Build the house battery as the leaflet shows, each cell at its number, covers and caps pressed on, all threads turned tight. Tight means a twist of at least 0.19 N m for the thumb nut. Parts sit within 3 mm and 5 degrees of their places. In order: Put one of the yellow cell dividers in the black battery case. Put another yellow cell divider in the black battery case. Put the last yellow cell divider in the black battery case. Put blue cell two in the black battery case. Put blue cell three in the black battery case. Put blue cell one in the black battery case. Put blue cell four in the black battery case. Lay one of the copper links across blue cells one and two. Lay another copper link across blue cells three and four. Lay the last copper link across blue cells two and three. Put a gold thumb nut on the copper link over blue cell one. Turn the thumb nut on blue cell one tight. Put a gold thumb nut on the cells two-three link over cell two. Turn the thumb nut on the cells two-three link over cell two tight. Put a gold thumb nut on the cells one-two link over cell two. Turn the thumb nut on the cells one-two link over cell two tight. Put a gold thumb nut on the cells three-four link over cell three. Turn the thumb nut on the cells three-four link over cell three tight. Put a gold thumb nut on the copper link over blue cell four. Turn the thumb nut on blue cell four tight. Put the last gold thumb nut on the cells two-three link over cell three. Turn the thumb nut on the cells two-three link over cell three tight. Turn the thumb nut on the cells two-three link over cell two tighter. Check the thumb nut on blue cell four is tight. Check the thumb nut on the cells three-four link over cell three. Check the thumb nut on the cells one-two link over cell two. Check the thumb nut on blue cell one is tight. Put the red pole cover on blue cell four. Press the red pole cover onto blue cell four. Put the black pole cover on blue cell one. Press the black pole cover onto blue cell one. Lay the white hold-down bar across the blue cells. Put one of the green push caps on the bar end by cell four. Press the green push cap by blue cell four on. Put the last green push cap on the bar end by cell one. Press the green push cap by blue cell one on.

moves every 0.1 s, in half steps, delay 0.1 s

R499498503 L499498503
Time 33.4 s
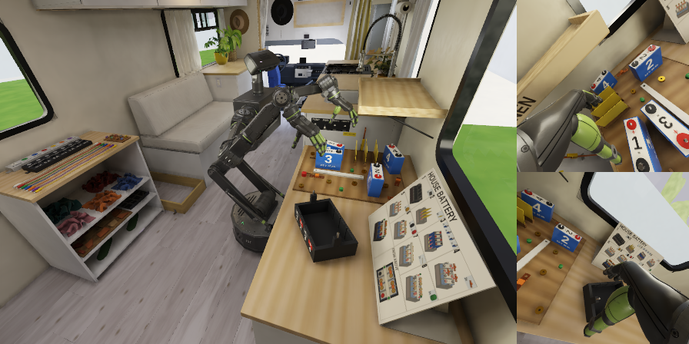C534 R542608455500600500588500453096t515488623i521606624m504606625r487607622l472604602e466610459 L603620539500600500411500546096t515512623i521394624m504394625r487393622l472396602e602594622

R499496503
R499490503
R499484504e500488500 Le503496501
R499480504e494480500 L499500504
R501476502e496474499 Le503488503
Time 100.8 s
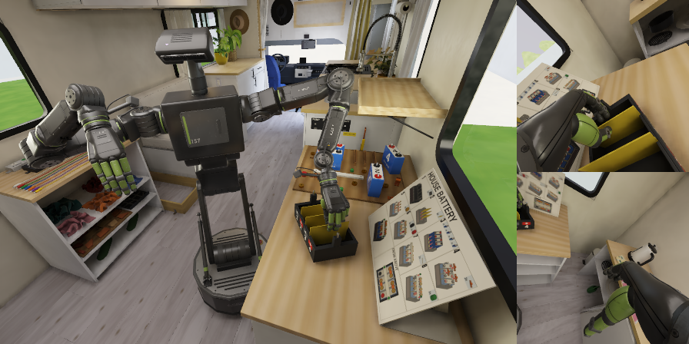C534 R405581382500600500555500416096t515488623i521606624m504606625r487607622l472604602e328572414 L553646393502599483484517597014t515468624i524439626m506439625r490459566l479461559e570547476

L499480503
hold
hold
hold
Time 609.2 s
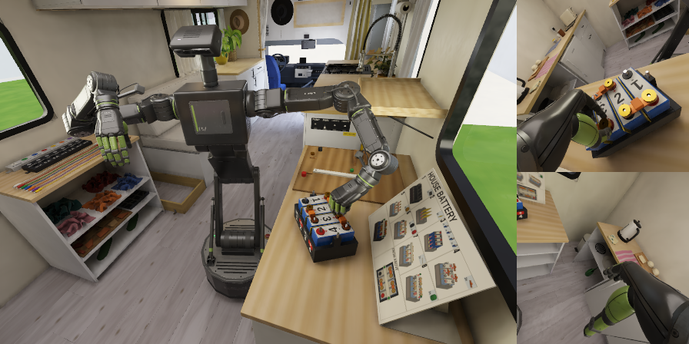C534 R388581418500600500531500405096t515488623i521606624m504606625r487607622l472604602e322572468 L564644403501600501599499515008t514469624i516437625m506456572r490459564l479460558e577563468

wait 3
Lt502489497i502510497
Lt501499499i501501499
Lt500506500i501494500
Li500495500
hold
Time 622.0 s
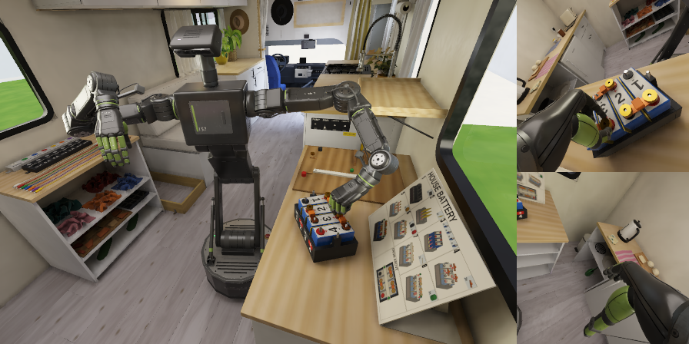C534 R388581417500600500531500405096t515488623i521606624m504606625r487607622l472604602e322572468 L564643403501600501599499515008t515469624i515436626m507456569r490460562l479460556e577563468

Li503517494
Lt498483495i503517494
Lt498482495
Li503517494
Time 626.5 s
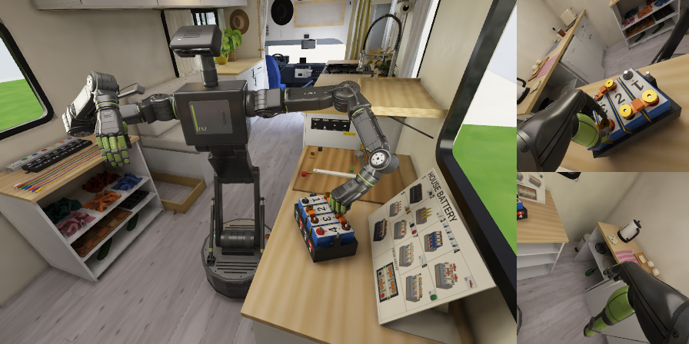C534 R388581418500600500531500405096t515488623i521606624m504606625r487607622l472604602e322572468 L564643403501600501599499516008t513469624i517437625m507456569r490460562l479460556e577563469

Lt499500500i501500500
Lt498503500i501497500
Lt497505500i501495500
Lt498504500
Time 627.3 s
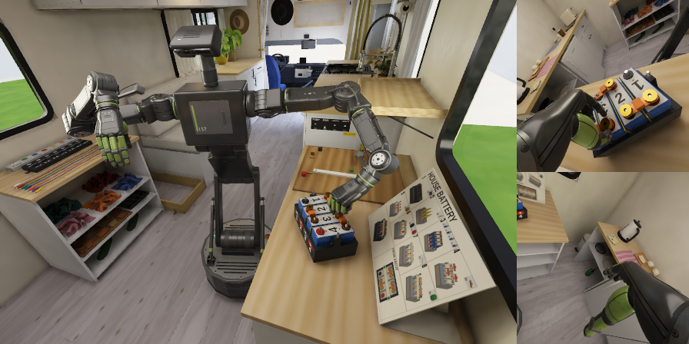C534 R388581417500600500531500405096t515488623i521606624m504606625r487607622l472604602e322572468 L564643403501600501599499515015t513474624i517432625m507456569r490460562l479460556e577563469

Lt502493498i499508498
Lt502485497i501515497
Lt501482496i502518496
Lt498484496i503517496
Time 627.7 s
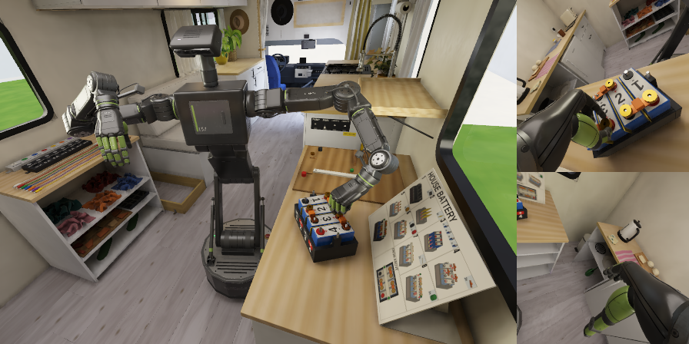C534 R388581417500600500531500405096t515488623i521606624m504606625r487607622l472604602e322572468 L564643403501600501599499515008t516469624i515436625m507456569r490460562l479460556e577563469

hold
hold
hold
Lt499485495
hold
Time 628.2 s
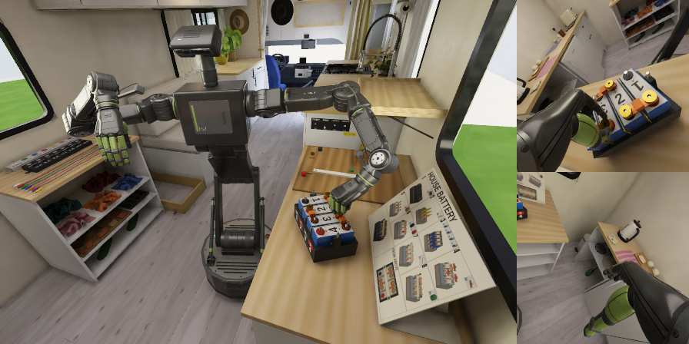C534 R388581418500600500531500405096t515488623i521606624m504606625r487607622l472604602e322572468 L564643403501600501599499515007t514468624i517437625m507456569r490460562l479460556e577563469

hold
Lt499485495
hold
Lt502488497i501512496
Lt501497499i500503498
Lt500505500i500495500
Lt499505500i500495500
hold
Lt500502500i499498500
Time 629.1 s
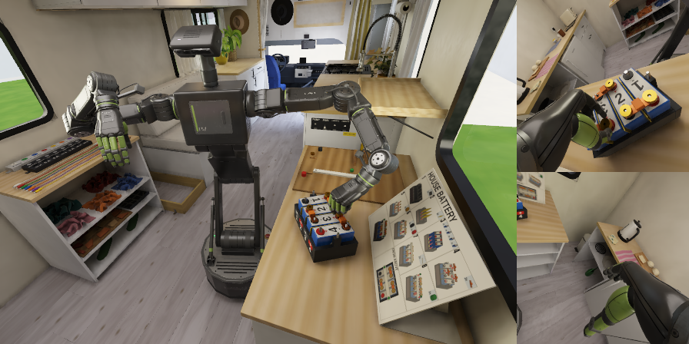C534 R388581417500600500531500405096t515488623i521606624m504606625r487607622l472604602e322572468 L564643403501600501599499515013t514472624i517433625m507456569r490460562l479460556e577563468

Lt501501500
Lt500499500i501500500
Lt500500501i500501500m500500502r500500501l500500501
Lt501501500i499500500m499501505r500500502l500500502
Lt501501500i498500500r500500502
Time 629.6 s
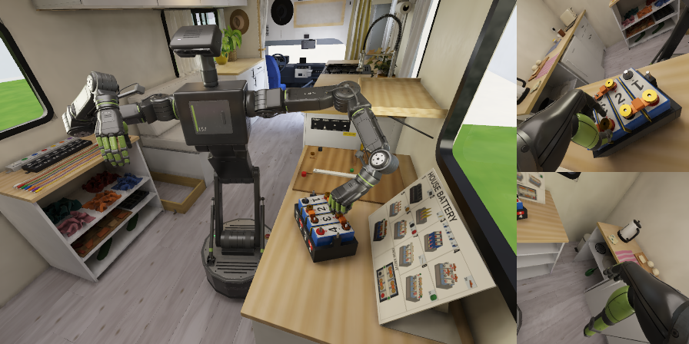C534 R388581418500600500531500405096t515488623i521606624m504606625r487607622l472604602e322572468 L564643403501600501599499515015t514474624i516432625m507456571r490460563l479460557e577563469

Lt501504500i499496500r500500502l500500502
Lr500500502
Lm500500501
Ll501501501
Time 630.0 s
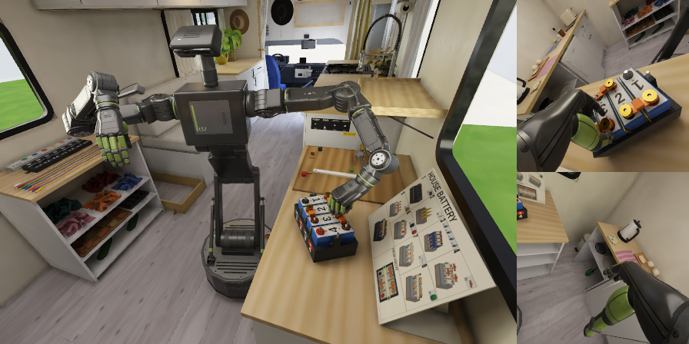C534 R388581417500600500531500405096t515488623i521606624m504606625r487607622l472604602e322572468 L564643403501600501599499515020t515477624i515428625m506457574r490460566l478460559e577563469

L499496503t500501500
L499490503
L499476503
L498446501
L497430503
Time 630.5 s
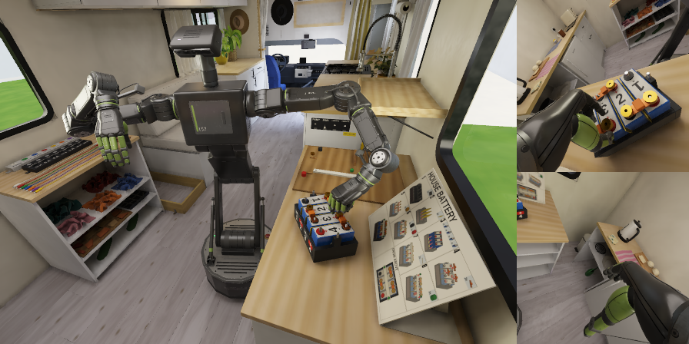C534 R388581417500600500531500405096t515488623i521606624m504606625r487607622l472604602e322572468 L564640403501600501599499515021t515478624i515428625m506457574r490460566l479461560e578562471

L497452503
hold
hold
hold
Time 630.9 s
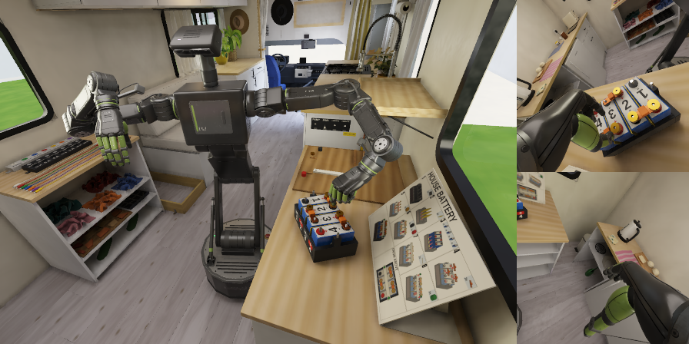C534 R388581418500600500531500405096t515488623i521606624m504606625r487607622l472604602e322572468 L564632403501600501599499516021t515478624i515428625m506457574r490460566l479461560e578562472

hold
L502500518500490500500t500503500i500498500
L506504534500480500500
L508508546500472500500t500502500
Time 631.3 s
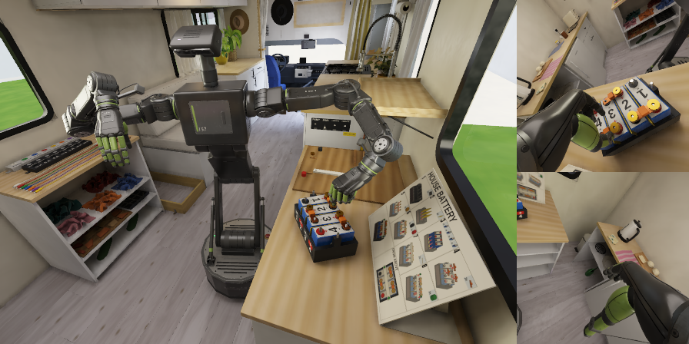C534 R388581417500600500531500405096t515488623i521606624m504606625r487607622l472604602e322572468 L564632404501600501598499518022t515479624i515428625m506457574r490460566l479461560e579563475

L508510550500468500500e505638590
L508512552500464500500
L513512555502462499500
L513510555502462499500
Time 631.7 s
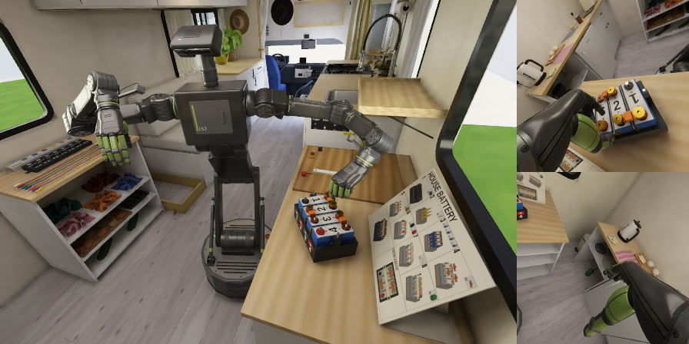C534 R389581418500600500531500405096t515488623i521606624m504606625r487607622l472604602e322572468 L566635414500600501591500541024t515481624i515426625m506457574r490460566l479461560e580589493

L512510555499462498500
L512512555499462498500
L512510555500464500500
L512510555500464500500
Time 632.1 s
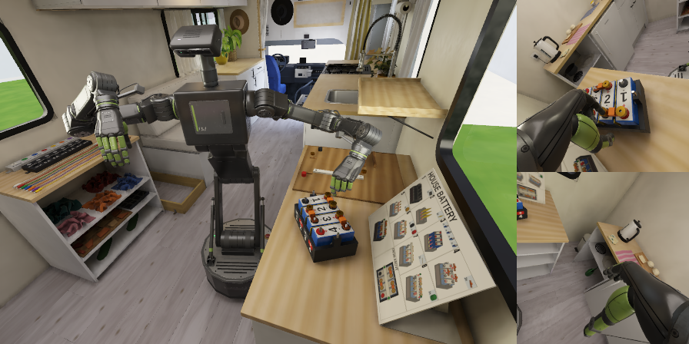C534 R388581418500600500531500405096t515488623i521606624m504606625r487607622l472604602e322572468 L569638427500600501573499568024t515481624i515426625m506457574r490460566l479461560e572607513

L513510553502462499500e466524565
L518512549502462499500e466518559
L525512546500464500500e464518553
L536510540500464500500
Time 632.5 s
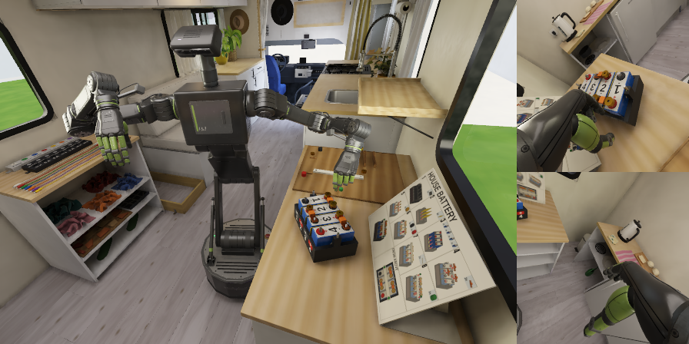C534 R388581418500600500531500405096t515488623i521606624m504606625r487607622l472604602e322572468 L573641439500600501550499586024t515481624i515426625m506457574r490460566l479461560e564612526

L546512532500464500500
L553512528500462500500
L555512529500462500500
L557510528499462498500
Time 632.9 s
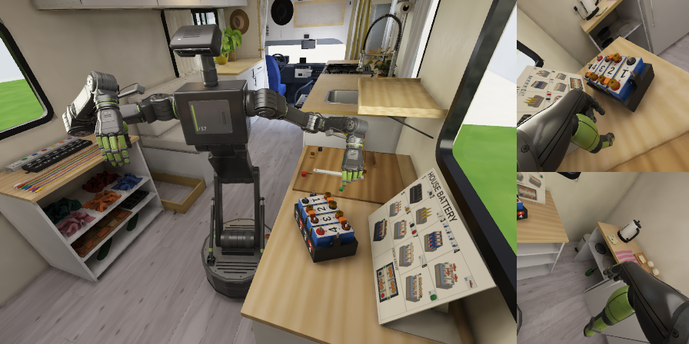C534 R388581418500600500531500405096t515488623i521606624m504606625r487607622l472604602e322572468 L583643447499600501524499597024t515481624i515426625m506457574r490460566l479461560e558614532

L557510528501464497500
L555510529502464499500
L554512527500462500500
L556512526499462498500
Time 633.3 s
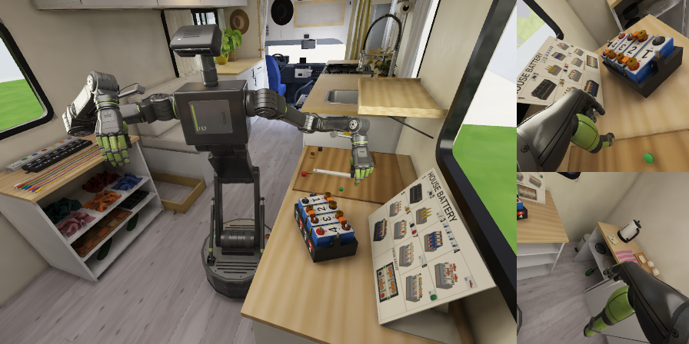C534 R388581418500600500531500405096t515488623i521606624m504606625r487607622l472604602e322572468 L596646453499600502496498600024t515481624i515426625m506457574r490460566l479461560e555616535

L556512526499462498500
L554520527499464498500
L553536528500466500500
L539562526502476499500
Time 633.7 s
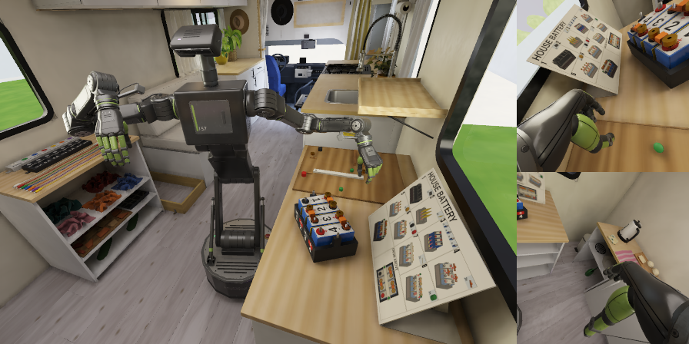C534 R388581418500600500531500405096t515488623i521606624m504606625r487607622l472604602e322572468 L607650459500600501472499596024t515481624i515426625m506457574r490460566l479461560e554617535

L523582528501488497500
L521566552
L529534581
L534512598
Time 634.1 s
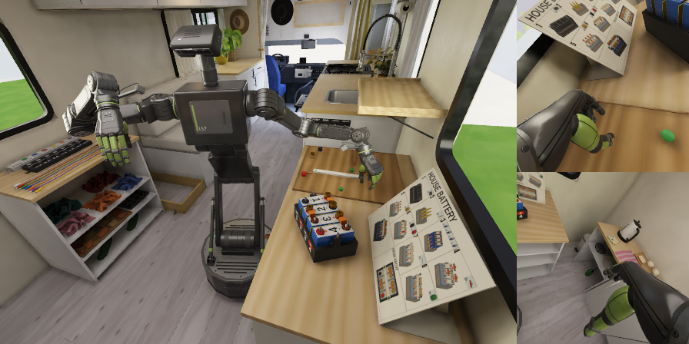C534 R388581418500600500531500405096t515488623i521606624m504606625r487607622l472604602e322572468 L614665469500600502461498592024t515481624i515426625m506457574r490460566l479461560e548621538

L535502602500500500500
L535498602
L534498600
L529496585
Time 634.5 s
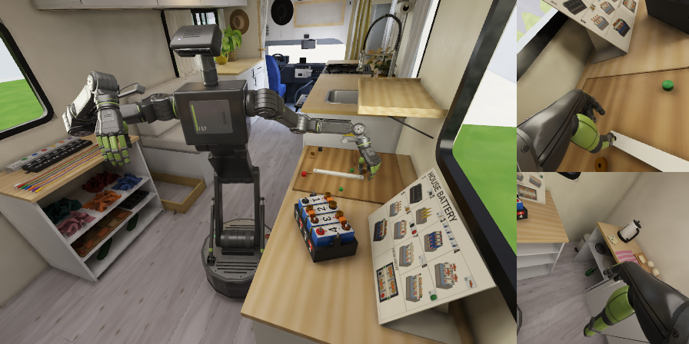C534 R388581418500600500531500405096t515488623i521606624m504606625r487607622l472604602e322572468 L622666492500600501461499592024t515481624i515426625m506457574r490460566l479461560e547617543

L525496568
L514498539
L504498511
hold
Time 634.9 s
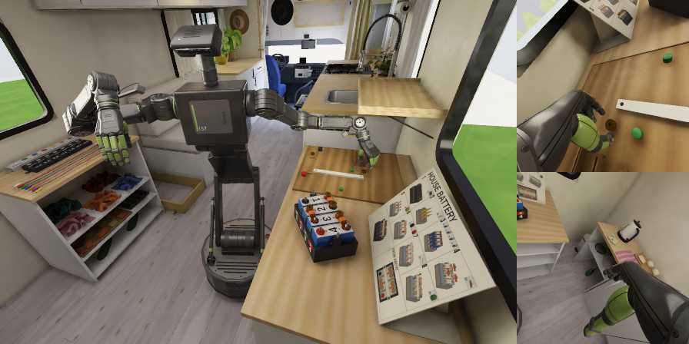C534 R388580418500600500531500405096t515488623i521606624m504606625r487607622l472604602e322572468 L626666505500600501461499592024t515481624i515426625m506457574r490460566l479461560e548615544

hold
hold
hold
L499498496
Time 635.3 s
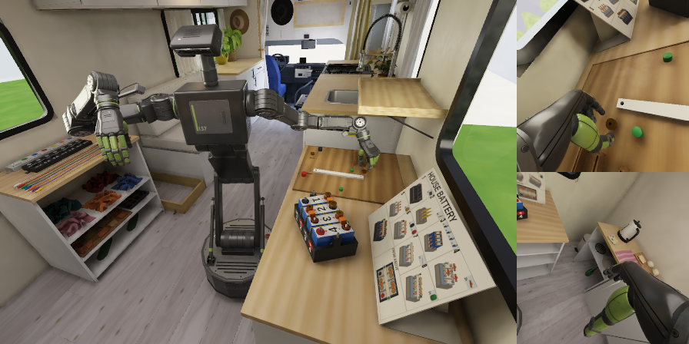C534 R388581418500600500531500405096t515488623i521606624m504606625r487607622l472604602e322572468 L626666504500600502461498592024t515481624i515426625m506457574r490460566l479461560e548615544

hold
L499498496
hold
hold
L497510499
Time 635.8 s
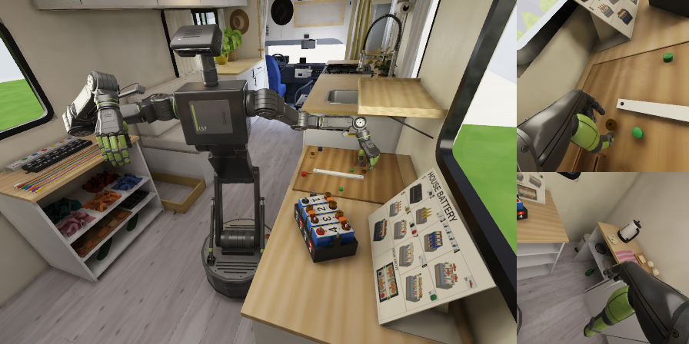C534 R388581418500600500531500405096t515488623i521606624m504606625r487607622l472604602e322572468 L626666504500600502461498592024t515481624i515426625m506457574r490460566l479461560e548615543

L497520499
L497522499
L500516500
L500508500
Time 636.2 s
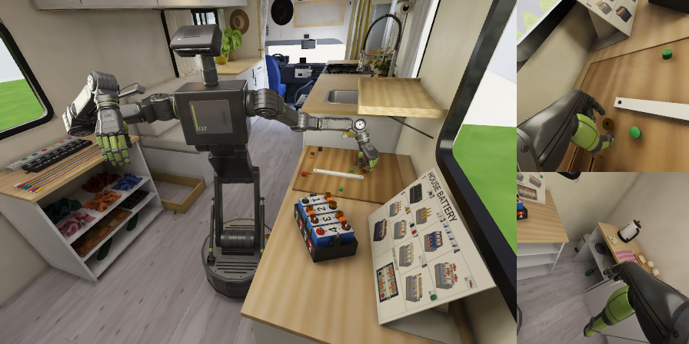C534 R388581418500600500531500405096t515488623i521606624m504606625r487607622l472604602e322572468 L626669504500600502461498592024t515481624i515426625m506457574r490460566l479461560e548617542

L499502498
hold
hold
hold
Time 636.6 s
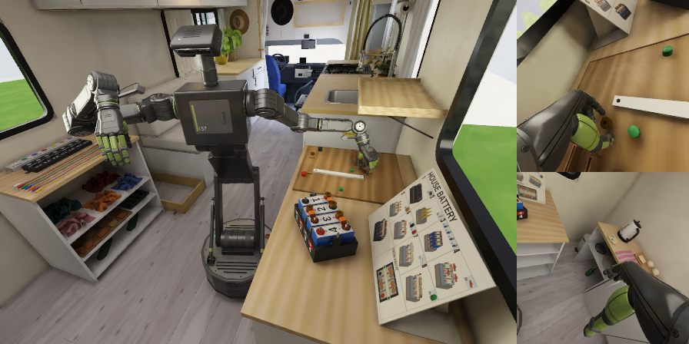C534 R388581418500600500531500405096t515488623i521606624m504606625r487607622l472604602e322572468 L626671504500600502461498592024t515480624i515426625m506457574r490460566l479461560e548617542

Lt500495500i500505500
hold
Lt500495500
Lt500496500i500505500
Lt500496500
Lt500496500i500505500
